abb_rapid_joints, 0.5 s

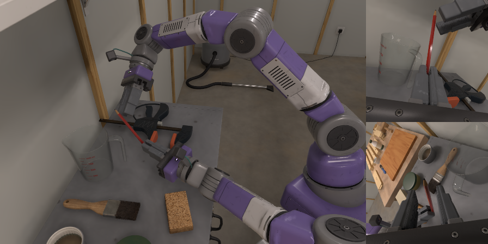R joints 42 28 -26 67 57 85 109, 429 -548 228, 66 46 -59, 11 -84 -54, 34. L joints -24 94 46 72 -33 -32 148, 411 -474 138, 34 -94 3, -93 -33 15, 5. Torso joints 248. Camera 631 32 685, -43 -63 -65, -82 57 -2
T_ROB_R: MoveAbsJ [42.1,28.4,-26.3,67.0,57.0,85.0,109.2], vmax, fine, tool0;
T_ROB_R: g_MoveTo 33.9;
T_ROB_L: MoveAbsJ [-23.8,93.7,46.4,72.2,-32.7,-32.3,148.3], vmax, fine, tool0;
T_ROB_L: g_MoveTo 5.3;
Set_torso [248.5];

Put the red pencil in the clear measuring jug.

T_ROB_R: MoveAbsJ [40.4,29.8,-25.9,67.9,56.9,82.2,110.4], vmax, fine, tool0;
T_ROB_L: g_MoveTo 0.0;
